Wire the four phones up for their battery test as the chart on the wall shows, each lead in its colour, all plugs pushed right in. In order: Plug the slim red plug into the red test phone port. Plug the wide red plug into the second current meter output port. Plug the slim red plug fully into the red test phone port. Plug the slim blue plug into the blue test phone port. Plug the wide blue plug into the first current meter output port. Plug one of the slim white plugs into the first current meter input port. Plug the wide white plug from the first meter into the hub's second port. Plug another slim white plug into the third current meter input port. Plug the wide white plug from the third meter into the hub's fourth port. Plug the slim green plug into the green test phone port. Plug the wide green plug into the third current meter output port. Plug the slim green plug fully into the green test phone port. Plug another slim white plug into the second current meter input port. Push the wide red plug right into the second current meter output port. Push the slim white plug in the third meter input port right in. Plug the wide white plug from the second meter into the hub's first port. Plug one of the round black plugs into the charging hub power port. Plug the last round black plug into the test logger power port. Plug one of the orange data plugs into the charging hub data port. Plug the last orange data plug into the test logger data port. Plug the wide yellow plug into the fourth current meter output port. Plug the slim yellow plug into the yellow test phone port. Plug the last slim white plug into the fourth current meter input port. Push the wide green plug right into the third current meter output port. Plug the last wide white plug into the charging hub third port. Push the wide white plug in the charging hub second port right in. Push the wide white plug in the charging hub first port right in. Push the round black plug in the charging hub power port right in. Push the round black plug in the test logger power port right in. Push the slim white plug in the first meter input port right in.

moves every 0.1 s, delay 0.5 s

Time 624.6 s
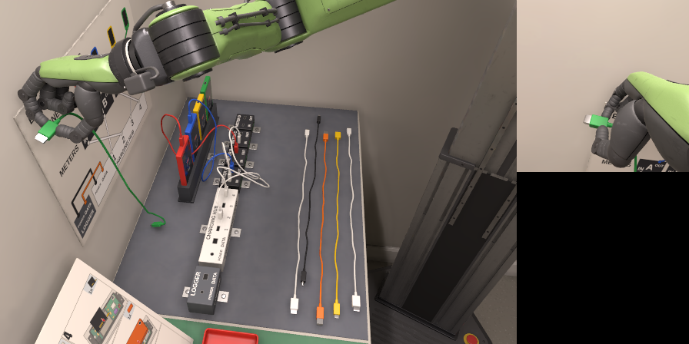C547 R430595360451584476415460535003t518534606i519559609m506544563r490542556e507590426

R503471497499500503500
R505472497499499503500
R507473496499499503500
R509474495499498503500
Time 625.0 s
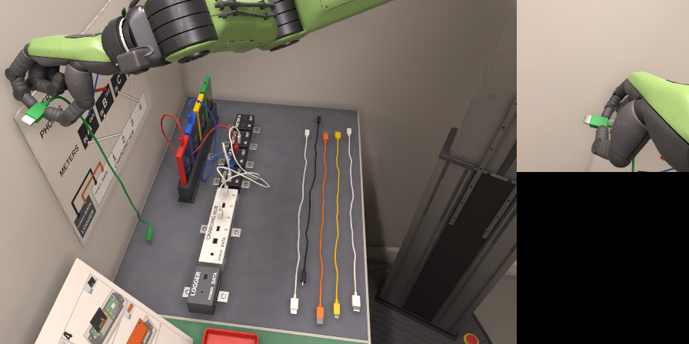C547 R429586359448582476417458537003t518534606i519559609m506544563r490542556e505588424

R513475493499497504500
R516477493499497504500
R519481494500497503500
R523485494501496502500
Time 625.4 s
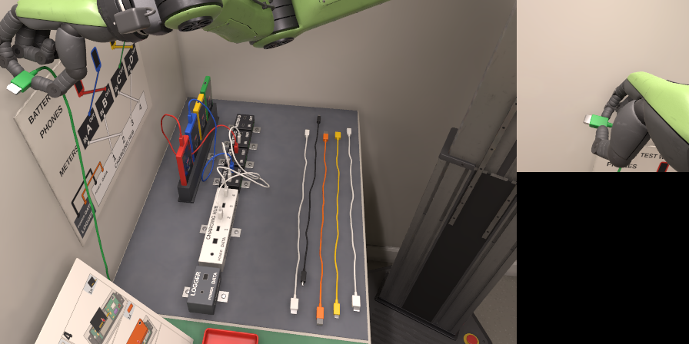C547 R431574358445579474418455536003t518534606i519559609m506544563r490542556e503585421

R526490493502495502500
R527494493502495502500
R527497492502494502500
R527498491502493502500
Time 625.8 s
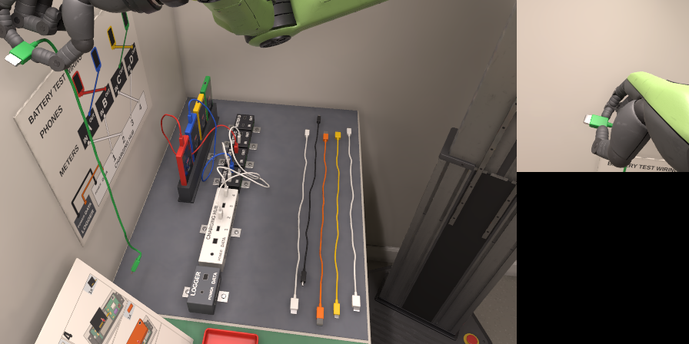C547 R436564355442576471419451534003t518534606i519559609m506544563r490542556e502584419

R527500488501493501500
R525501486500493501500
R524501484499492501500
R523502483499492500500
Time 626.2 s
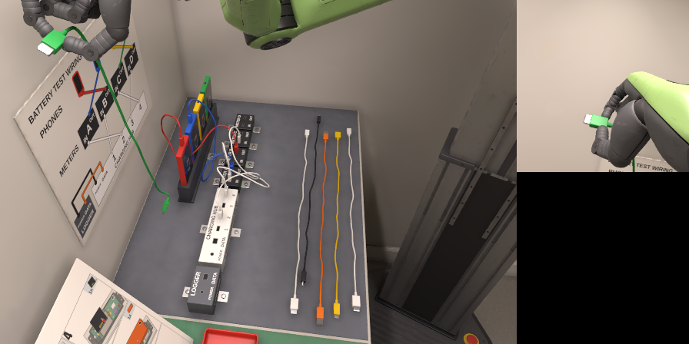C547 R447560352441575469419448527003t518534606i519559609m506544563r490542556e502584418

R522502482498492499500
R522502482498492499500
R524502484499492499500
R526503487500492499500
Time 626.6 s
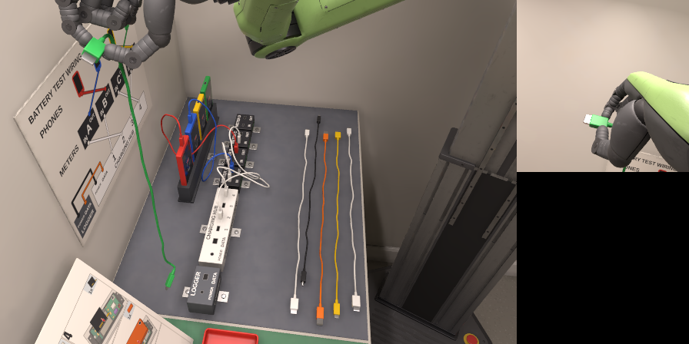C547 R458560347443574463418446518003t518534606i519559609m506544563r490542556e504587416

R527504490501493499500
R527505493502493499500
R527507495503494498500
R525510496504495496500
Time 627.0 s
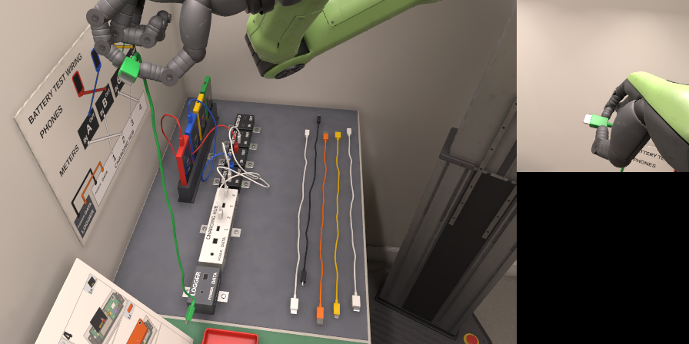C547 R468561340449573455416447509003t518534606i519559609m506544563r490542556e506593410

R520515496506495495500
R515520496508496496500
R509519498507497497500
R504513499504498497500
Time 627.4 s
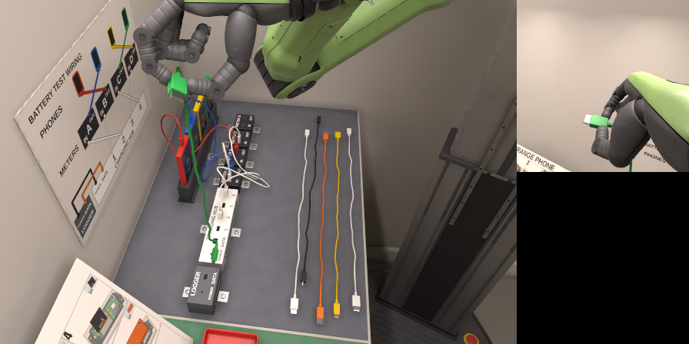C547 R479562336455575452415448499003t518534606i519559609m506544563r490542556e510598404

R502506500
R501502500
R501500500500500500500
hold
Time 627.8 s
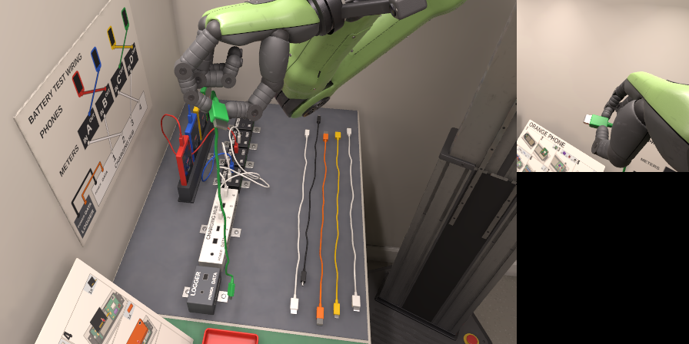C547 R487570335462581456412453489003t518534606i519559609m506544563r490542556e515603398

hold
hold
hold
hold
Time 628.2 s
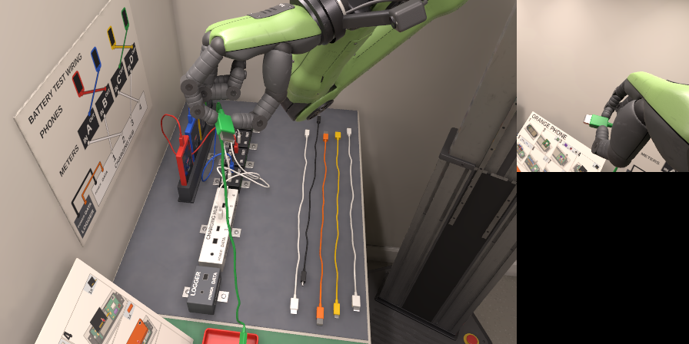C547 R488572335464583458411455487003t518534606i519559609m506544563r490542556e516605398

hold
hold
hold
hold
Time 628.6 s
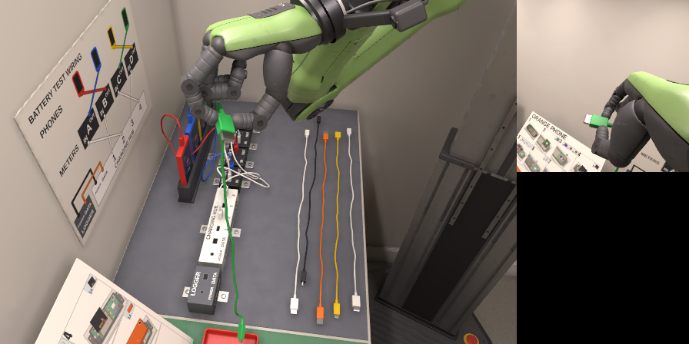C547 R488572335464583458411455487003t518534606i519559609m506544563r490542556e516605398

hold
hold
hold
hold
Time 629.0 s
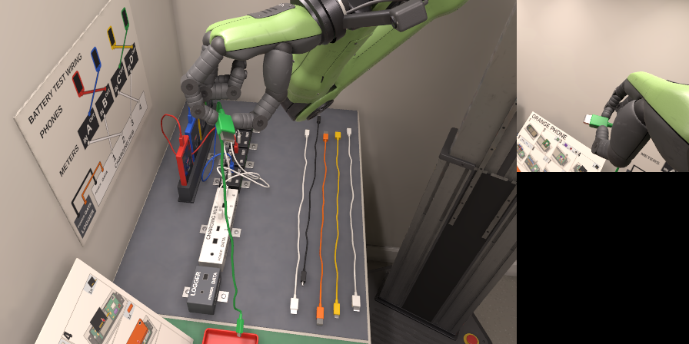C547 R488572335464583458411455487003t518534606i519559609m506544563r490542556e516605398

R500500500
hold
hold
hold
